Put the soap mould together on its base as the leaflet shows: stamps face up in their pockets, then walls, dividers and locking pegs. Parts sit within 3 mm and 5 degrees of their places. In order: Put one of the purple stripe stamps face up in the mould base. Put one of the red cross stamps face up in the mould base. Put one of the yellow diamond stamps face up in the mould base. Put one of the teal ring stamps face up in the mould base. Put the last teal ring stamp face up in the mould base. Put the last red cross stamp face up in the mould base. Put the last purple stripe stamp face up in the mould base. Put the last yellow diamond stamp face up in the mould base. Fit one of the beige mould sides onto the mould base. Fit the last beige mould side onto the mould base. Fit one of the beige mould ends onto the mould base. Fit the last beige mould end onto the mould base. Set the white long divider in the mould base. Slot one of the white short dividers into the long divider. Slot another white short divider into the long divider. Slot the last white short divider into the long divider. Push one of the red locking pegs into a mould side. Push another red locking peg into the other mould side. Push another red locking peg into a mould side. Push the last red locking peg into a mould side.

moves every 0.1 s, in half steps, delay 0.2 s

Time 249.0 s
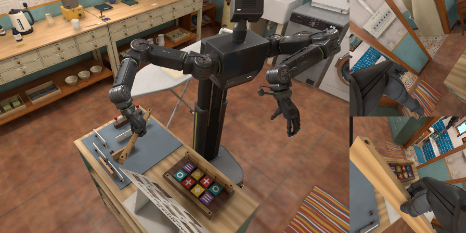C544 R456700429474596486594521472015t512526604i520554605m505554605r492537547l482535543e456642511 L602672410500600500457500590081t513510603i518411604m503410605r489410602l476412586e654619476

R615532516500496498500
R615538506498494496500
R612542497498490496500
R609548487498488494500
R605552477498484494500
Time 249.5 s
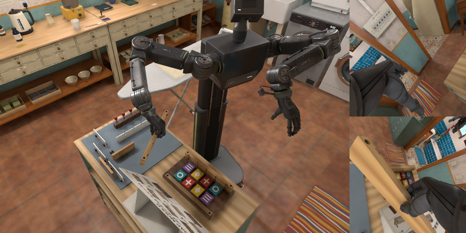C544 R478707431475596484594521474015t512526604i520554605m505554605r492537547l482535543e457640511 L602672410500600500457500590081t513510603i518411604m503410605r489410602l476412586e654619476

R600556465497482492500
R593560456497478492500
R585564448497474492500
R574568441497470490500
R564572438497466490500
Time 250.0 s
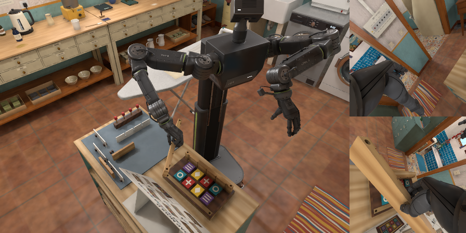C544 R497719423481596481598516487015t512526604i520554605m505554605r492537547l482535543e454644494 L602672410500600500457500590081t513510603i518411604m503410605r489410602l476412586e654619476

R554572434497462488500m500493497
R544570435497460488500
R534566438497460488500
R524562444497460488500
R519558449499460488500
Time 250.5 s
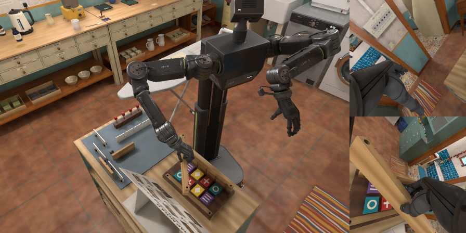C544 R507733409494597477599508511015t512526604i520554605m505554605r492537547l482535543e456653471 L602672410500600500457500590081t513510603i518411604m503410605r489410602l476412586e654619476

R513554453499460488500
R507550457501458488500
R503548462501458488500
R502546468501458488500
R500544470501460488500
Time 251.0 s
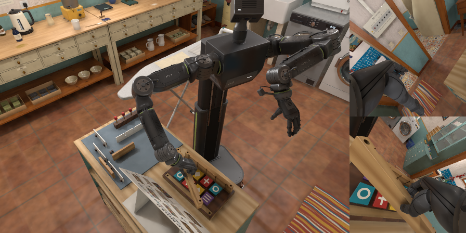C544 R510745400510597478592500539015t512526604i520554605m505554605r492537547l482535543e463659453 L602672410500600500457500590081t513510603i518411604m503410605r489410602l476412586e654619476

R498542474503460490500
R497540478503462490500
R497534482503464492500
R497526488503470492500
R497520492504476494500
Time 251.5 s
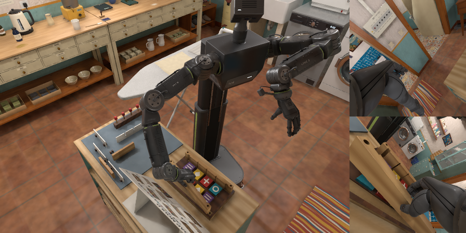C544 R510754394523596485578491562015t512526604i520554605m505554605r492537547l482535543e474666440 L602672410500600500457500590081t513510603i518411604m503410605r489410602l476412586e654619476

R498514496502482496500e531536480
R500508498502488498500
R500502502500494500500
hold
hold
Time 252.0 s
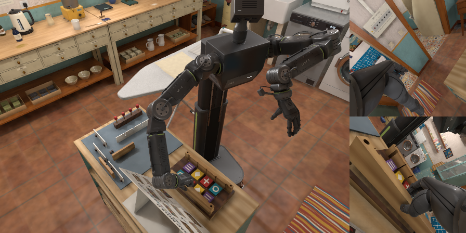C544 R509758393528596490569487571015t512526604i520554605m505554605r492537547l482535543e480672436 L602672410500600500457500590081t513510603i518411604m503410605r489410602l476412586e654619476

R500496502
hold
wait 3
R500504504496502500500
R500510504494502498500
R500514504
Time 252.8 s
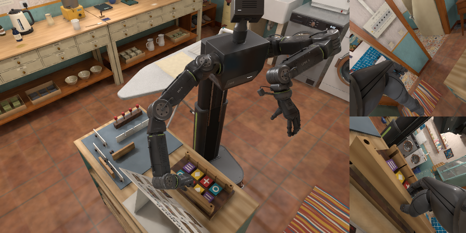C544 R509758392527596490569488571015t512526604i520554605m505554605r492537547l482535543e480672436 L602672410500600500457500590081t513510603i518411604m503410605r489410602l476412586e654619476

R500512504
R500510504e506518502
R500508504e506518500
R498504504e502516504
R498502506
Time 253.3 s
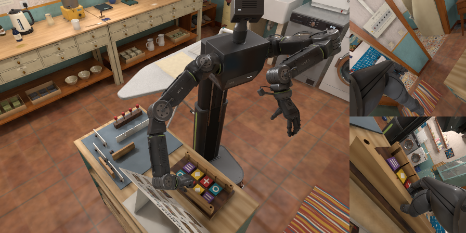C544 R509761392528595488569489571015t512526604i520554605m505554605r492537547l482535543e480674436 L602672410500600500457500590081t513510603i518411604m503410605r489410602l476412586e654619476

R498500504500500502500
R500500504502500502500
R500502502
hold
R502502502
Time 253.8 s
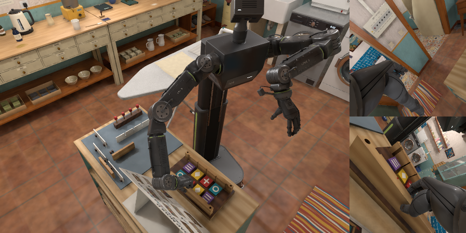C544 R509762393527595488569489571015t512526604i520554605m505554605r492537547l482535543e481675437 L602672410500600500457500590081t513510603i518411604m503410605r489410602l476412586e654619476

R502502502
hold
hold
hold
hold
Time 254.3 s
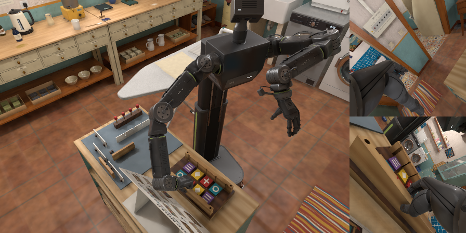C544 R509762393527596489569489571015t512526604i520554605m505554604r492537547l482535543e481676436 L602672410500600500457500590081t513510603i518411604m503410605r489410602l476412586e654619476

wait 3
R500500502t501509498i500495499m499496499
Rt500501500i500499500m500499500
Rt500499500i500501500m500501500
Rt500499500i500502500m500502500
Rt500498500i500502500m500502500
Rt500497500i500503500m500503500
Rt500496500i499503500m500503500
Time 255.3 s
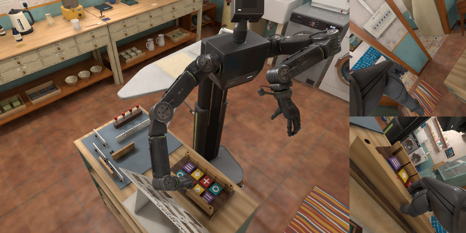C544 R509762393527596489569489571019t512524605i520556605m505556605r492537547l482535543e481676436 L602672410500600500457500590081t513510603i518411604m503410605r489410602l476412586e654619476

R502496504t500496500r500499501l500500501
Ri500501500m500501500r500500503l501498502
Rr500499504l500498504
Rr500497504l500499503
Rr500498504
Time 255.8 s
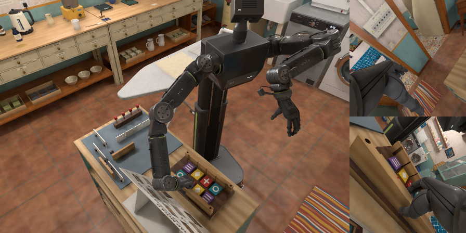C544 R509762393527596489569489571027t512520605i520559605m505559605r492536549l482534544e481676436 L602672410500600500457500590081t513510603i518411604m503410605r489410602l476412586e654619476

Rr500499504l501500501
Rl501500501
Rl500500501
Rr500500501l500500501
Rl500500501
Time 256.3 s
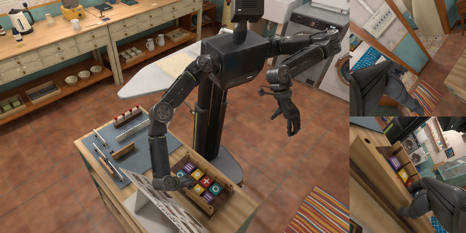C544 R509762393527596489569489571027t512519605i520559605m505559605r492534555l482533548e481676436 L602672410500600500457500590081t513510603i518411604m503410605r489410602l476412586e654619476

Rl500500501
R500492504l500500501 L507498508
R500466504l500500502 L536498528e522474529
R502432504500504502500 L570498551e542446561
R505404508502524504500 L597498572e552424589
R509390513505548508500t501503500i500497500m500498500 L610496585e555424605
R514390529507566510500t501504500m500499500 L612496587e563446604
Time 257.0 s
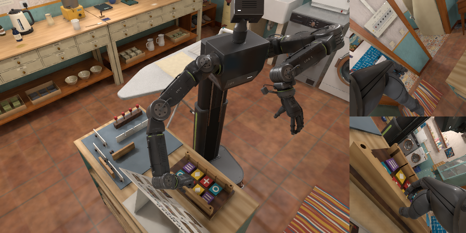C544 R509755392526596488572489569027t512519605i520559605m505559605r492534555l482533550e476670439 L610672415500600500457500590081t513510603i518411604m503410605r489410602l476412586e660612484

R523396543507576510500t501511498i499495499m500496499r500500498l500500498 L612496585e573474603
R540414555509578507500t500502500i500498500m500499500r499500500l501500500 L612498583e581498601
R556430556511580507500t500498500i500501500r500500501 L612498583e585514605
R568430534512580505500m500500501r500500501l500500501 L614500583e583524609
R572424503512580503500 L614498583e580534615
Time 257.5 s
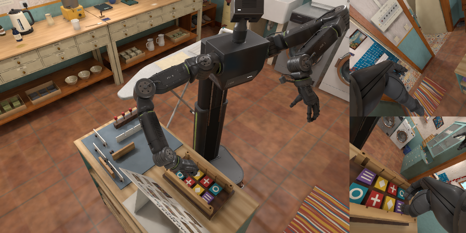C544 R514736400511598483596494527019t513525604i520555605m505557605r491534555l482533550e462657456 L632672432500600500457500590081t513510603i518411604m503410605r489410602l476412586e675606505

R568416473512580501500 L612500583e574544619
R563414454512580499500 L612498583e566554624
R558412444512580499500 L612500583e561566628
R556412440512580499500 L612498583e551576629
R554412436512580497500 L612498583
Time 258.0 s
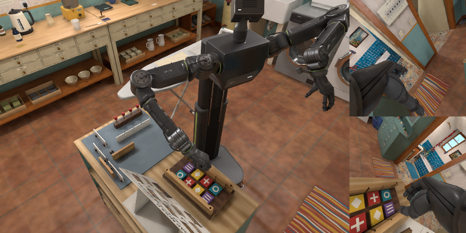C544 R526721395500599490596497472022t513522604i520557605m505557605r492534555l482533550e460653459 L655672447500600499457500590081t513510603i518411604m503410605r489410602l476412586e690615529

R554414436512580495500 L612500583e538612622
R548420437510578495500 L614500583
R542428443510570495500 L614500583
R527448460506550496500 L614500583
R515470479 L608500581
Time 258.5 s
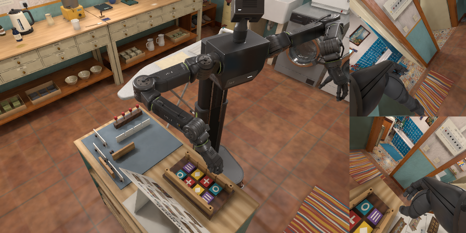C544 R536705383499600499569500428022t513522604i520557605m505557605r492534555l482533550e465656450 L677672463499600499457500590081t513510603i518411604m503410605r489410602l476412586e698636554

L578500561
L545500537
hold
hold
hold
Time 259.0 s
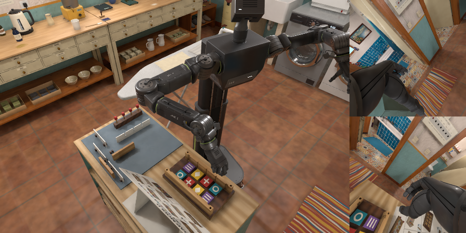C544 R538701380500600500560500420022t513522604i520557605m505557605r492534555l482533550e467656448 L692672473500600500457500590081t513510603i518411604m503410605r489410602l476412586e697651565

hold
L500498504
hold
R498500504 L500496506
R496500504 L500496506
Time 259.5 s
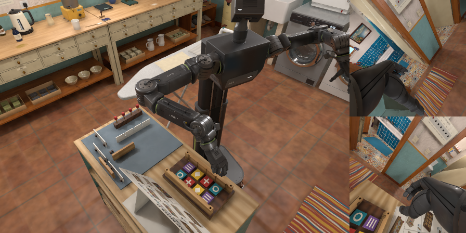C544 R538701380500600500560500420022t513522604i520557605m505557605r492534555l482533550e467656448 L692672473500600500457500590081t513510603i518411604m503410605r489410602l476412586e697651565

hold
hold
hold
hold
R500498502 B500500498
B501502491
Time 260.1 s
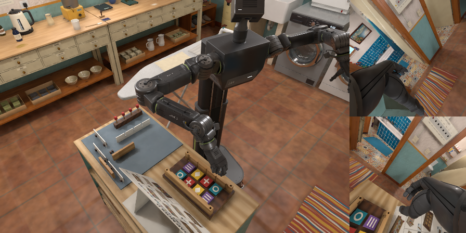C544 R538701380500600500560500420022t513522604i520557605m505557605r492534555l482533550e467656448 L692671473500600500457500590081t513510603i518411604m503410605r489410602l476412586e697652565

B502504480
B503505469
B505507459
B506509449
B507510440
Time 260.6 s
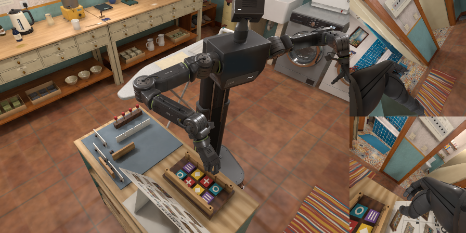C544 R528701383500600500553500415022t513522604i520557605m505557605r492534555l482533550e462656456 L689671463500600500464500593081t513510603i518411604m503410605r489410602l476412586e701651554

B507511433
B508512427
B509513422
B509513419
B509513418
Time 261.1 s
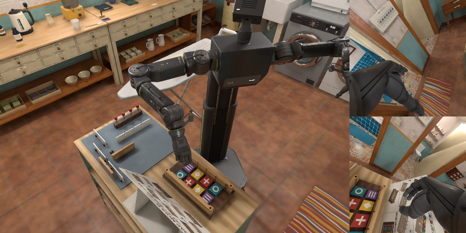C544 R500701397500600500530500405022t513522604i520557605m505557605r492534555l482533550e455656484 L676671434500600500489500599081t513510603i518411604m503410605r489410602l476412586e710651519

B509513419
B509513422
B508513425
B508512430
B507511437
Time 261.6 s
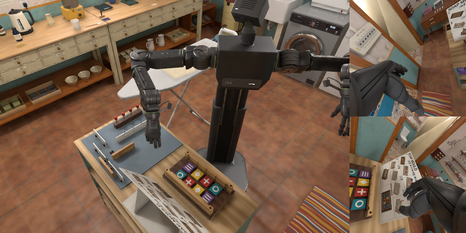C544 R472701421500600500501500400022t513522604i520557605m505557605r492534555l482533550e454656517 L651671406500600500518500598081t513510603i518411604m503410605r489410602l476412586e709651477

B506509445
B505507454
B504506464
B503504476
B501502487
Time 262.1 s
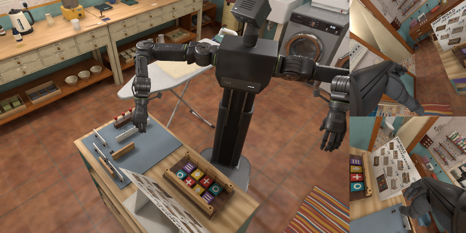C544 R458701440500600500482500402022t513522604i520557605m505557605r492534555l482533550e459656539 L632671391500600500536500593081t513510603i518411604m503410605r489410602l476412586e702652451

hold
hold
hold
hold
hold
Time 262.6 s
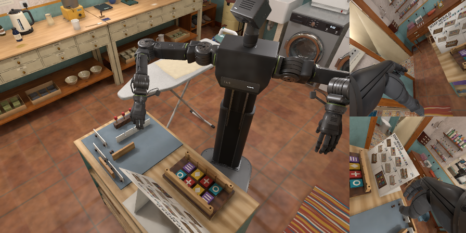C544 R457701443500600500480500402022t513522604i520557605m505557605r492534555l482533550e460656541 L629671390500600500538500592081t513510603i518411604m503410605r489410602l476412586e700652448

R500502502 L502502502
R502512502e500514500 L502512502e500512500
R502526504e500528500 L502526504e500528500
R502544502e500544498 L500544504e500544498
R500558502e500556498 L500558502e500556500
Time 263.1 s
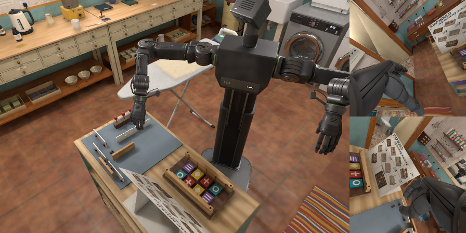C544 R457703443500600500480500402022t513522604i520557605m505557605r492534555l482533550e460658541 L629673390500600500538500592081t513510603i518411604m503410605r489410602l476412586e700653448

R500568500e500562498 L500568502e500562500
R500566502e500562498 L500566502e500562500
R502564502e500562500 L502564502e500562500
R502562504e500560500 L502562502e500560500
R502556502e500560498 L502556502e500556500
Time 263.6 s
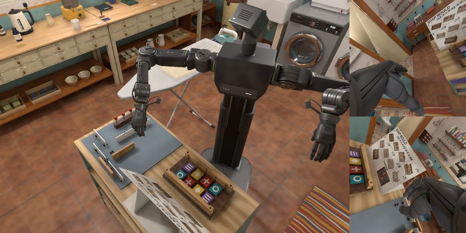C544 R457716443500600500480500402022t513522604i520557605m505557605r492534555l482533550e460669541 L629686390500600500538500592081t513510603i518411604m503410605r489410602l476412586e701665448

R500554502e500556498 L500554502e500554500
R500552502e500556498 L500552502e500554498
R500554502e500558500 L500556502e500556498
R500556502e500560500 L502556502e500558500
R502554502e500558498 L502554502e500556500
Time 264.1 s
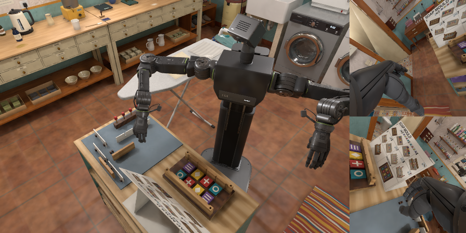C544 R457727443500600500480500402022t513522604i520557605m505557605r492534555l482533550e460681541 L629697390500600500538500592081t513510603i518411604m503410605r489410602l476412586e701676448

R502544502e500556498 L502544502e498550498
R502530502e500542498 L500530502e498536496
hold
hold
hold
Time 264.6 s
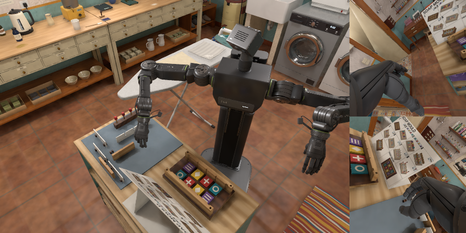C544 R457735443500600500480500402022t513522604i520557605m505557605r492534555l482533550e460690541 L629705390500600500538500592081t513510603i518411604m503410605r489410602l476412586e700686448

hold
hold
R463500492500510500500t500503500i500499500m500498500
R425500481500522500500t501512497i500495499m500494498r500500499l501500499 L502500502
R386500472500532500500t500504499i500498499m500498499r500501500
R365500467500538500500t501511497i499494499m500494498r500500498l500500498
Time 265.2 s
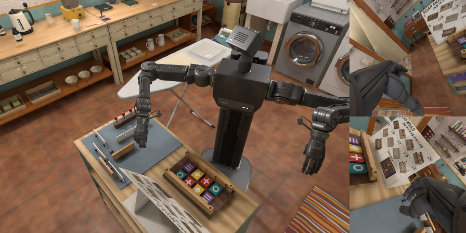C544 R453735442500600500476500403016t513526604i520555605m505554605r492534555l482533550e460691540 L629705390500600500538500592081t513510603i518411604m503410605r489410602l476412586e700686447

R357500465500540502500t499494502i500501501m500502501r500500501l500500501
R353502466500542502500l500500501
R355510466498542502500r500500501
R357522465498544502500
R370546469500542504500
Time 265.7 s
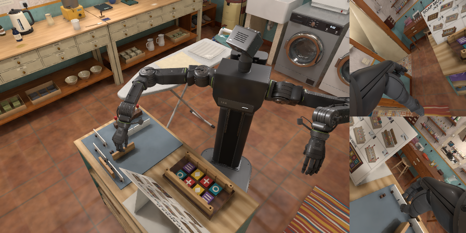C544 R425736435501600500452501413017t512525605i520554605m505554605r492534556l482533550e458694527 L629705390500600500538500592081t513510603i518411604m503410605r489410602l476412586e700686448

R388566473500540504500
R416580480500536504500
R445584488500532504500
R470576494500524504500
R486560499500516504500
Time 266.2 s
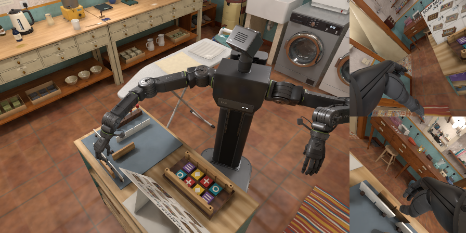C544 R404748430501600500431501428018t512524605i520554606m505554605r492534555l482533550e460700510 L629705390500600500538500592081t513510603i518411604m503410605r489410602l476412586e700686448

R494538502500510502500
R500520502
hold
hold
hold
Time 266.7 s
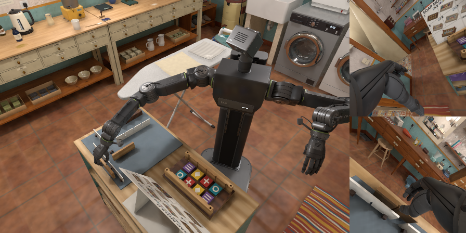C544 R402757429500600500425500433018t512524605i520554606m505554605r492534555l482533550e461703507 L629705390500600500538500592081t513510603i518411604m503410605r489410602l476412586e700686448

hold
hold
hold
R500498502
hold
R500498500
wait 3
R502504502e502498498
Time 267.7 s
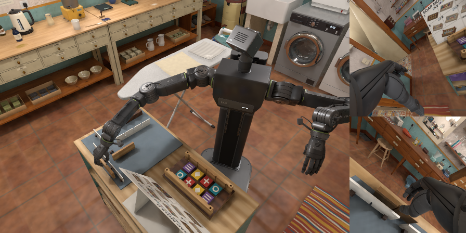C544 R402757429500600500425500433018t512524605i520554606m505554605r492534555l482533550e461703507 L629705390500600500538500592081t513510603i518411604m503410605r489410602l476412586e700686448

R502510502498500500500e502498500
R502516502
R502522504
R500520502
R500518500
R498514496
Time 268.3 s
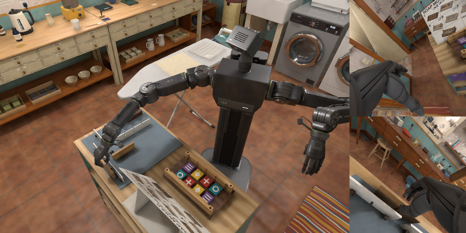C544 R402759429500600499425500433018t512524605i520554606m505554605r492534555l482533550e461704506 L629705390500600500538500592081t513510603i518411604m503410605r489410602l476412586e700686448

R496512496
R496512494
R494512496500500502500
R496514496
R496514496
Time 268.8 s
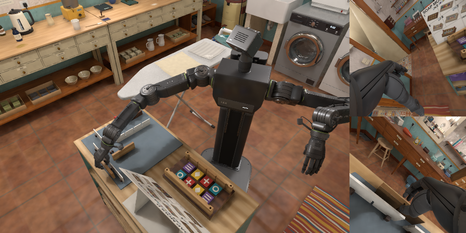C544 R401763428500600500425500433018t512524605i520554606m505554605r492534555l482533550e462705503 L629705390500600500538500592081t513510603i518411604m503410605r489410602l476412586e700686448

R498512498
R498510498
hold
hold
R502500502
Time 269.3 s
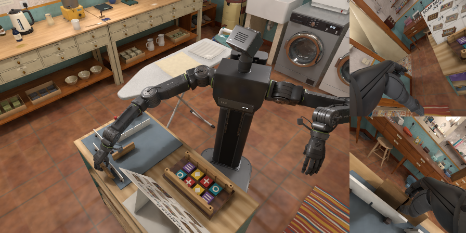C544 R400766427500600500425500433018t512524605i520554606m505555605r492534555l482533550e464707500 L629705390500600500538500592081t513510603i518411604m503410605r489410602l476412586e700686448

Rt500504500i500497500m500497500
Rt500506500i500494500m500495500
Rt500506500m500495500
Rt500506500i500494500m500495500
Rt501504498i500498499m500499499
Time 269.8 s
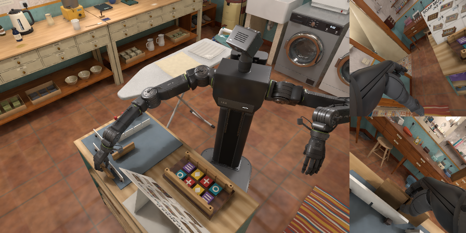C544 R400766427500600500425499433012t512527605i520551606m505552605r492534555l482533550e464707500 L629705390500600500538500592081t513510603i518411604m503410605r489410602l476412586e700686448

Rt501505498i500498499m500499499r500500498l500500498
R500500502
Rr500500498l500500498
Rr500501498
hold
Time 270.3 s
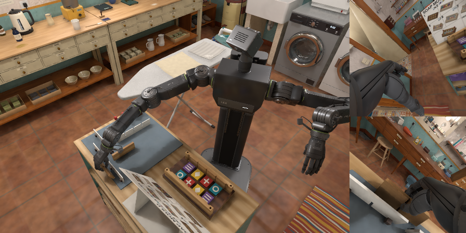C544 R400766427500600500425500433010t512528605i520550606m505551605r492534554l482533548e464707500 L629705390500600500538500592081t513510603i518411604m503410605r489410602l476412586e700686448

hold
R502494502
R502488502
R502480502
R502474502
R502474502
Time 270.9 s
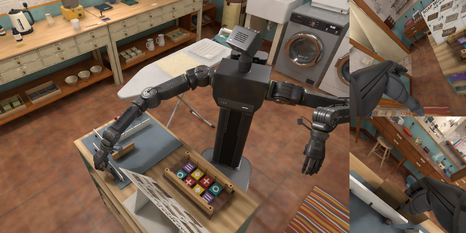C544 R400765427500600500425500433010t513528604i520550606m505551605r492535552l482533548e463706501 L629705390500600500538500592081t513510603i518411604m503410605r489410602l476412586e700686448

R502476502
R502482502i499497499m500498499l500501499
hold
hold
hold
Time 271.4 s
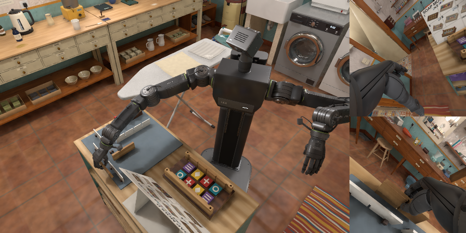C544 R400761427500600500425499433009t513528604i520550606m505550605r492535552l482534547e463705502 L629705390500600500538500592081t513510603i518411604m503410605r489410602l476412586e700686448

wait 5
R506462504500494500500
R517430509498486500500
R541404519498476500500
R572402533498470502500
R603420545498464502500
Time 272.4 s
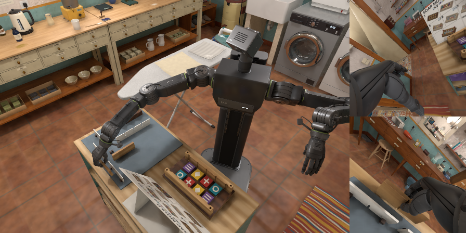C544 R402753428499600499429499429009t513528604i520550606m505550605r492535552l482534547e461702507 L629706390500600500538500592081t513510603i518411604m503410605r489410602l476412586e700686448

R626444556498462500500
R638468561498460500500
R642484563498460498500
R644494563498460498500
R644498561498460498500
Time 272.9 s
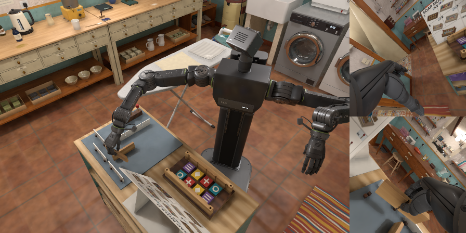C544 R425742438497600497449496414009t513528604i520550606m505550605r492535552l482534547e459695531 L629705390500600500538500592081t513510603i518411604m503410605r489410602l476412586e700686448

R646498558498460498500
R648500552498460498500
R651500540498460498500
R654500524498462498500
R652500502498462498500
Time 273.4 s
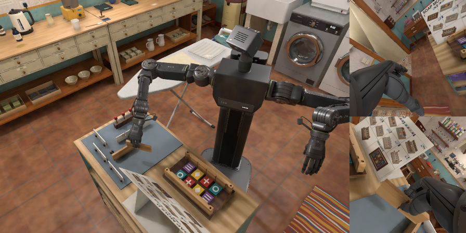C544 R456742448497600494476493403009t513528604i520550606m505550605r492535552l482534547e462689547 L629705390500600500538500592081t513510603i518411604m503410605r489410602l476412586e700686448

R651500480498460498500
R645500456498460496500
R638498437498460498500e480538409
R627498419498460498500
R620498408498460498500
